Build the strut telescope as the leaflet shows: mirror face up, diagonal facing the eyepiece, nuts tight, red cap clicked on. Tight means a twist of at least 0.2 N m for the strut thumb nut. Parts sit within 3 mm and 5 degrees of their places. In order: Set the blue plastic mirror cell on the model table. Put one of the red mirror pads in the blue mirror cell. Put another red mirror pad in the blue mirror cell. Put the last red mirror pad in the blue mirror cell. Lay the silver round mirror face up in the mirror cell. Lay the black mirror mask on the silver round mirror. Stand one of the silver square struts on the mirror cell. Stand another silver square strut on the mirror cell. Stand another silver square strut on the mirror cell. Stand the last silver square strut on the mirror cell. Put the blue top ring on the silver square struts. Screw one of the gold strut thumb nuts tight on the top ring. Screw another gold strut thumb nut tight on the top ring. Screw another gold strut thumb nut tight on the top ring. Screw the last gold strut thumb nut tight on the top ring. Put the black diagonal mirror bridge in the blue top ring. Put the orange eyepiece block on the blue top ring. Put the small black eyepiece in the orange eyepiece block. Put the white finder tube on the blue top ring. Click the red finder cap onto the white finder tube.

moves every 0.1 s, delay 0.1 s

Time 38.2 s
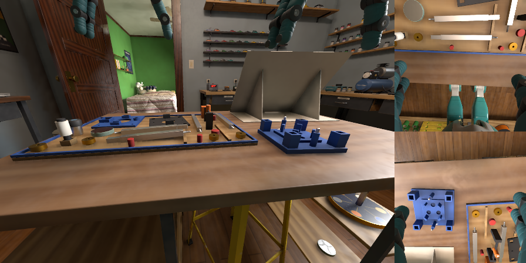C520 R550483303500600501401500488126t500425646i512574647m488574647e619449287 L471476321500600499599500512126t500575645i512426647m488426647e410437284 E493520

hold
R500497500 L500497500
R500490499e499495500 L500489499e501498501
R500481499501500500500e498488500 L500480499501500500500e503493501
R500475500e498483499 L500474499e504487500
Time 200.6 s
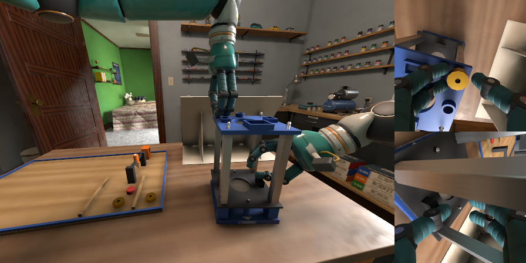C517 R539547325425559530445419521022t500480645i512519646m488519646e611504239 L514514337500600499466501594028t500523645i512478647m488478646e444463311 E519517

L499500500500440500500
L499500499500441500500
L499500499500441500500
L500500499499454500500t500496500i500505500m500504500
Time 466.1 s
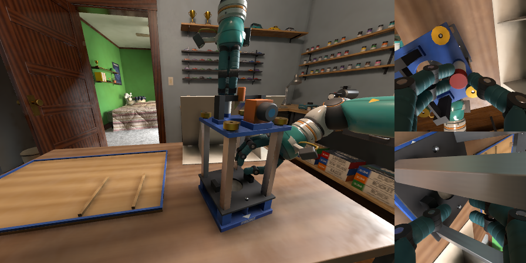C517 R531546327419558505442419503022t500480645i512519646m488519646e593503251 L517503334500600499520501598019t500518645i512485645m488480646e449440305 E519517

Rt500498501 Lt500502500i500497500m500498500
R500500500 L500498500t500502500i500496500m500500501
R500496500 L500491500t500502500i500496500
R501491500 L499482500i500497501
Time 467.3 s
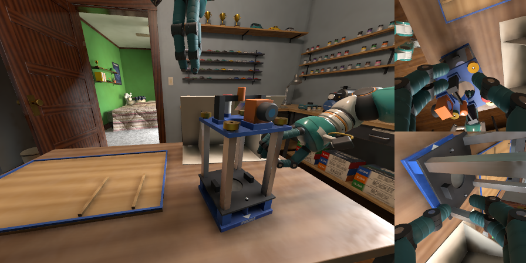C517 R549540326419558505442418503022t500480645i512519646m488519646e599498248 L491488320500600500520500598028t500523646i512478646m488478647e420430299 E519517

R533491498 L465504480
R535488499 L475505485e475500490
R536485499 L487504492e487498493
R534484498 Le497499498
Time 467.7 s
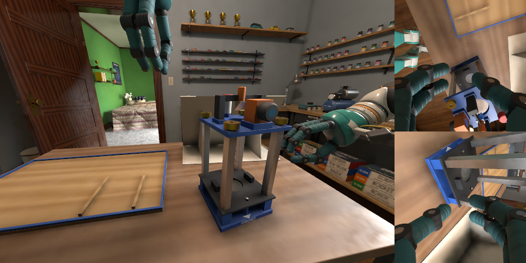C517 R562535325418558505442418503022t500480645i512519646m488519646e601495248 L480489314500600500520500598028t500523646i512478646m488478647e409430295 E519517

R530485499
R522491499
R511493500
hold
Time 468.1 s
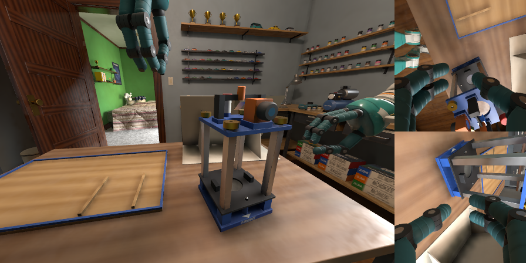C517 R573529324418557505443418503022t500480645i512519646m488519646e601490249 L480489313500600499520501598028t500523646i512478646m488478647e408430295 E519517

hold
R500500500
hold
hold
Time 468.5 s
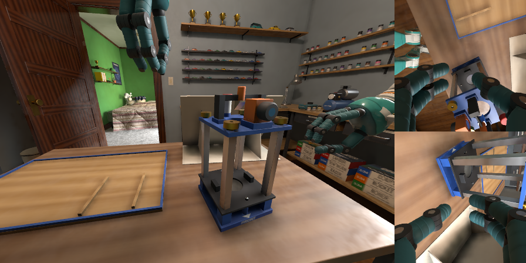C517 R574529324418558505442418503022t500480645i512519646m488519646e601490250 L480489313500600499520501598028t500523646i512478646m488478647e408430295 E519517

hold
hold
hold
hold
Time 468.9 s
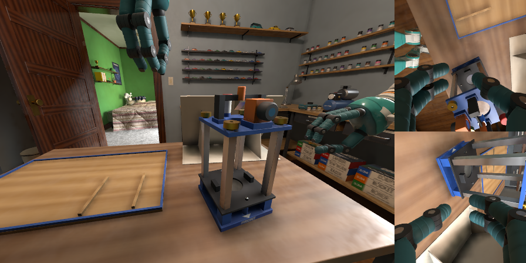C517 R574529324418558505442418503022t500480645i512519646m488519646e601489250 L480489313500600499520501598028t500523646i512478646m488478647e408430295 E519517

done
